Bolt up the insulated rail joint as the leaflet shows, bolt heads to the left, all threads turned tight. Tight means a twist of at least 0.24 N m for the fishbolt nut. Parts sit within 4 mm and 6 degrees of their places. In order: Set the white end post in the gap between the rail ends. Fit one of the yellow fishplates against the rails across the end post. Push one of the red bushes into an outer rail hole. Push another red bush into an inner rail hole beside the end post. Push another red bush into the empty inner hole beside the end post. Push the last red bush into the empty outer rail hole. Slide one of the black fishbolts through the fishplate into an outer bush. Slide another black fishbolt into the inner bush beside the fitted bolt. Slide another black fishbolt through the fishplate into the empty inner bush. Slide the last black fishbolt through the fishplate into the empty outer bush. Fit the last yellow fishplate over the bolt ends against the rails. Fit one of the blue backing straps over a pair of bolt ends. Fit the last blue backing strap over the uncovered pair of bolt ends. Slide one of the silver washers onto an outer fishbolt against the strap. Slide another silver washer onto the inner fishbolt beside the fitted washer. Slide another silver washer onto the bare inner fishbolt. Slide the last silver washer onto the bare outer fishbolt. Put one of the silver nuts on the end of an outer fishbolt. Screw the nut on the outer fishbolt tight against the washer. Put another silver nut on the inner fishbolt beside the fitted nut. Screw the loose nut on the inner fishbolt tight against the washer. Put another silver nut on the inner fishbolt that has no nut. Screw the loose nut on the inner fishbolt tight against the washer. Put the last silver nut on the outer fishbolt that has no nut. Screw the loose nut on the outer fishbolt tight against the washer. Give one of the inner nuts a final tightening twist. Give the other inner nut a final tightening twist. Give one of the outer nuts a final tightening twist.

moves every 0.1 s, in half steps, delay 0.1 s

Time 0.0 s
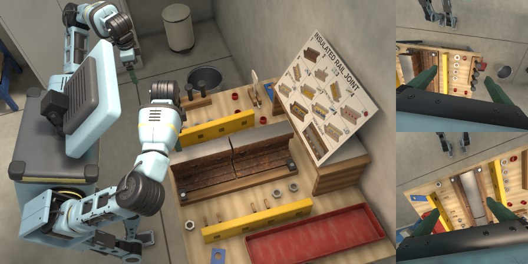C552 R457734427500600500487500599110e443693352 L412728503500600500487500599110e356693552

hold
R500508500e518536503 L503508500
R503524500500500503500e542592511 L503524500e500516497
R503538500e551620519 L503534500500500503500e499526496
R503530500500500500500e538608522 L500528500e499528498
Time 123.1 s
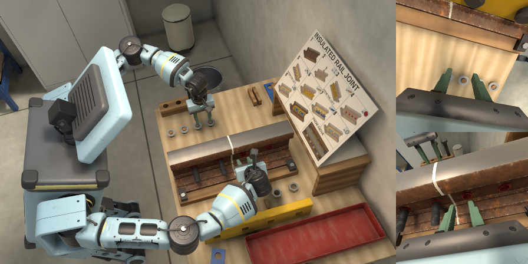C552 R513796437480559579597500524030e462755350 L471799494501600497403500476046e405726534

L472492575552502513500e511468477
R500500500 L472490575552500513500
L472488578552500513500e512492484
L472490578552500513497e512506489
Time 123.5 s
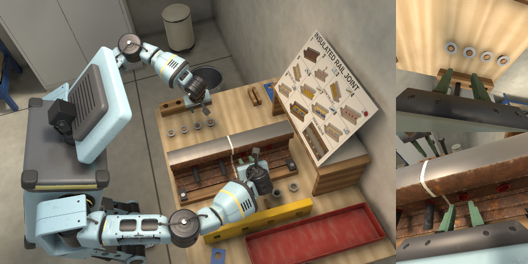C552 R514798439480559579597500524030e461756354 L465797511492593535403500476043e407719530

L472498578549500513500
L474504576542500511500
L482506553528500508500
L492504521
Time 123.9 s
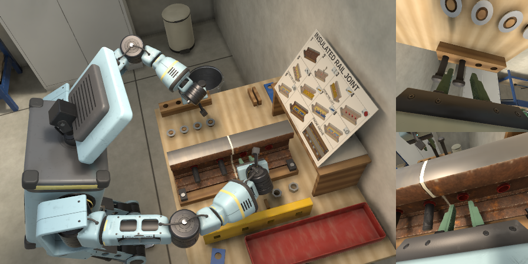C552 R514798439481559578597500524030e462756354 L459796528484574565403500476040e409720529

hold
hold
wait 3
L502502499
hold
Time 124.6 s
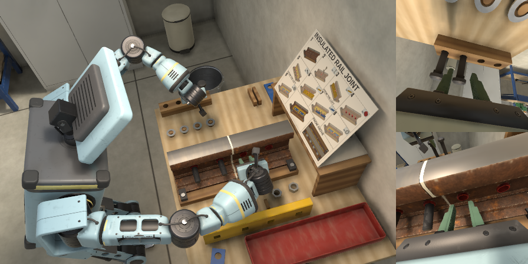C552 R514798439481559578597500524030e462756354 L458796531483571569403500476040e409721529

hold
hold
L492520528
L486542554e482538534
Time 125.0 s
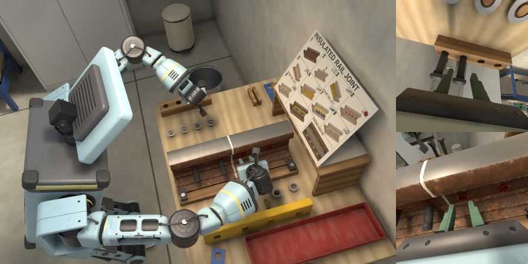C552 R514798439481559578597500524030e462756354 L458797531483571569403500476040e409721529

L486546557e481542536
L490538546e481538527
L492534536501500502500e487540522
L492530531
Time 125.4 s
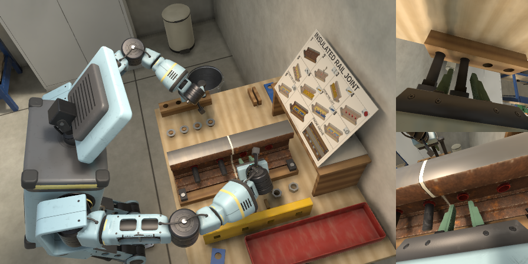C552 R514798439481559578597500524030e461756354 L455806542483571568403500476040e405729535

L492522518
hold
L500500500
L500500500500500500469
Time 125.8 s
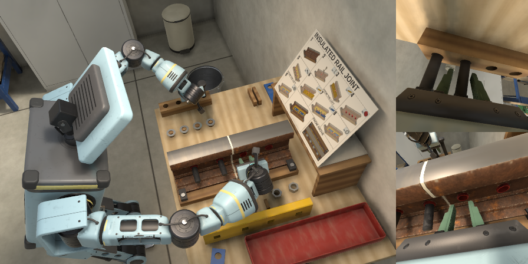C552 R514798439481559578597500524030e462756353 L455810546483571569403500476040e404732537

hold
hold
hold
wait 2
R482484468e499484445 L503478500
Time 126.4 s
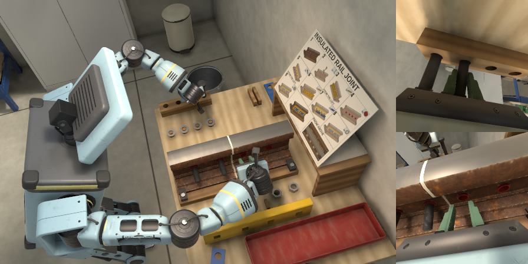C552 R514798439481559578597500524030e462756353 L454810546482571569403499476023e404732537

R463468437e494474393 L503458500
R450456419e486470377 L503440497
R436454418e474470376 L503434497
R425442430 L499426493
